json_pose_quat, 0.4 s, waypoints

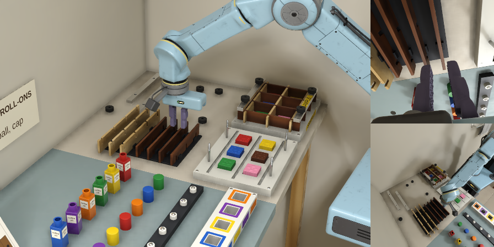R 608 190 102, -1 0 -100, -99 -13 1, 18. Camera -123 1366 855, 45 -75 -48, -86 -52 1
{"arm": {"position": [0.608, 0.190, 0.102], "rotation": [0.004, 0.752, -0.659, -0.002], "gripper": 0.018}}

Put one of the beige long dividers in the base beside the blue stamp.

{"arm": {"position": [0.728, 0.193, 0.084], "rotation": [-0.002, 0.752, -0.659, -0.001]}}
